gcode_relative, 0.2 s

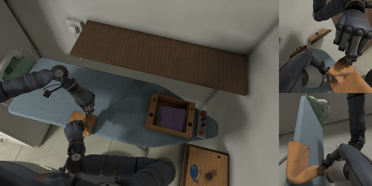R 334 13 982, 64 -12 -76, 46 85 25, 0, tips 16 38 125, 23 51 126, 8 52 127, -10 43 56, -22 42 51. L 410 7 980, -26 -21 -94, 25 93 -28, 0, tips 16 -40 126, 27 -50 126, 8 -50 126, -10 -43 56, -22 -42 51. Base. Camera 120 -253 1833, 47 5 -88, 22 -97 7

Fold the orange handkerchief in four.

T1 G91 G1 X-0.3 Y14.4 Z-4.2 A-6.6 B3.4 C-0.6 S0.0
T2 G91 G1 X-1.0 Y13.6 Z-4.2 A-5.0 B1.5 C1.1 S0.2
